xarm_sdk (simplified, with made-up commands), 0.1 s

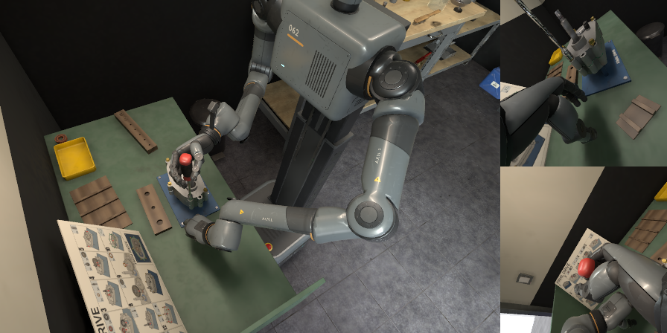R 509 8 1142, 53 85 1, 80 -50 -31, 18, tips 17 30 123, 25 66 125, 6 64 124, -14 68 121. L 513 71 880, 0 0 -100, -22 97 0, 58, tips 16 -9 124, 27 -84 125, 6 -84 125, -13 -40 67. Base. Camera 699 392 1807, -42 -39 -82, -77 63 10
right.set_servo_cartesian([509.4, 8.2, 1142.4, -89.0, -71.8, -33.1])
right.set_gripper_position(162)
right.move_thumb(17.1, 30.2, 123.4)
right.move_index(25.3, 66.3, 125.1)
right.move_middle(5.6, 63.8, 124.3)
right.move_ring(-14.5, 67.9, 120.8)
left.set_servo_cartesian([512.7, 71.1, 880.2, -179.9, 0.0, -167.0])
left.set_gripper_position(511)
left.move_thumb(16.5, -9.4, 123.5)
left.move_index(26.9, -83.5, 124.9)
left.move_middle(5.6, -83.6, 124.7)
left.move_ring(-13.1, -40.3, 66.9)
base.move(0.0, 0.0, 0.0)

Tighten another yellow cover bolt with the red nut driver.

right.set_servo_cartesian([503.2, 11.0, 1142.3, -88.0, -73.3, -23.7])
right.set_gripper_position(245)
right.move_thumb(16.7, 24.5, 123.4)
right.move_index(25.6, 68.7, 124.9)
right.move_middle(5.6, 68.6, 124.0)
right.move_ring(-15.0, 69.0, 120.8)
left.set_servo_cartesian([513.4, 70.5, 879.8, -180.0, 0.0, -167.0])
left.set_gripper_position(515)
left.move_thumb(16.5, -9.1, 123.5)
left.move_index(27.4, -83.7, 124.9)
left.move_middle(5.6, -83.8, 124.7)
left.move_ring(-13.2, -40.3, 67.0)
